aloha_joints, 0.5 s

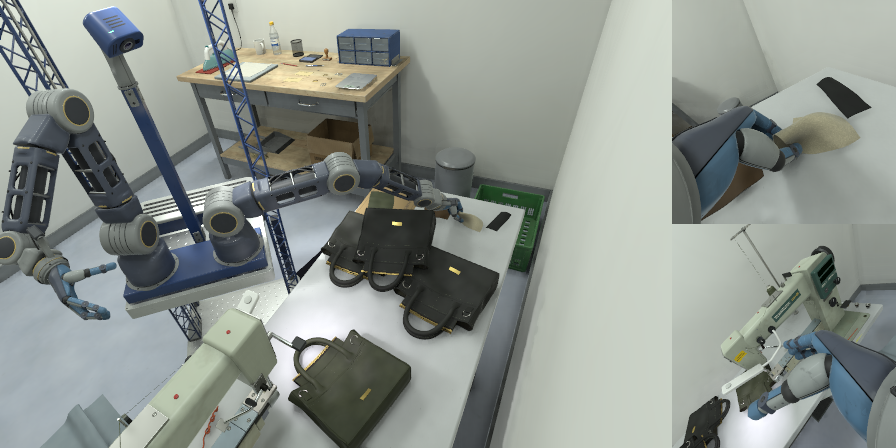R joints 19 -10 -10 142 81 64 -30, 525 -87 1153, 10 97 -23, 93 -17 -32, 81, tips 13 -10 103, 18 89 104, 3 90 105, -11 90 102. L joints 86 78 -7 50 -20 6 76, 215 921 768, 38 34 -86, 67 -75 -1, 0, tips 18 -32 102, 15 -44 102, 6 -37 55, -8 -34 50. Torso joints 507. Camera 1159 300 1701, -76 13 -64, 26 96 -12
[1.508, 1.353, -0.130, 0.880, -0.349, 0.113, 1.330, 0.00, 0.018, -0.032, 0.102, 0.015, -0.044, 0.102, 0.006, -0.037, 0.055, -0.008, -0.034, 0.050, 0.334, -0.176, -0.173, 2.485, 1.414, 1.111, -0.527, 1.00, 0.013, -0.010, 0.103, 0.018, 0.089, 0.104, 0.003, 0.090, 0.105, -0.011, 0.090, 0.102, 0.507]

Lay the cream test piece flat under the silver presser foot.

[1.509, 1.327, -0.122, 0.903, -0.347, 0.128, 1.319, 0.14, 0.010, -0.022, 0.105, 0.012, -0.055, 0.105, 0.006, -0.036, 0.062, -0.008, -0.033, 0.056, 0.334, -0.177, -0.173, 2.485, 1.413, 1.111, -0.526, 1.00, 0.013, -0.010, 0.103, 0.018, 0.089, 0.104, 0.003, 0.090, 0.105, -0.011, 0.090, 0.102, 0.506]
